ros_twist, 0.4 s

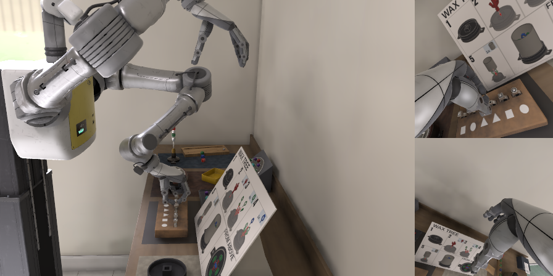R 557 -155 1358, 0 0 -100, 100 0 0, 104, tips 9 -10 133, 25 112 135, 7 113 135, -11 113 131. L 429 -40 875, 11 0 -99, -96 -26 -10, 0, tips 18 -40 122, 19 -62 124, 7 -47 77, -11 -43 68. Base. Camera 585 -1156 1468, -5 95 -31, 100 6 2

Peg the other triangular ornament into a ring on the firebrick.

right_twist: {linear: {x: 0.000, y: 0.000, z: 0.000}, angular: {x: 0.00, y: 0.00, z: 0.00}}
right_gripper: {position: 0.104}
right_thumb: {thumb_x: 0.000, thumb_y: 0.000, thumb_z: 0.000}
right_index: {index_x: 0.000, index_y: 0.000, index_z: 0.000}
right_middle: {middle_x: 0.000, middle_y: 0.000, middle_z: 0.000}
right_ring: {ring_x: 0.000, ring_y: 0.000, ring_z: 0.000}
left_twist: {linear: {x: 0.000, y: 0.005, z: -0.002}, angular: {x: 0.00, y: 0.00, z: 0.00}}
left_gripper: {position: 0.000}
left_thumb: {thumb_x: 0.000, thumb_y: 0.000, thumb_z: 0.000}
left_index: {index_x: 0.000, index_y: 0.000, index_z: 0.000}
left_middle: {middle_x: 0.000, middle_y: 0.000, middle_z: 0.000}
left_ring: {ring_x: 0.000, ring_y: 0.000, ring_z: 0.000}
cmd_vel: {linear: {x: 0.000, y: 0.000}, angular: {z: 0.000}}
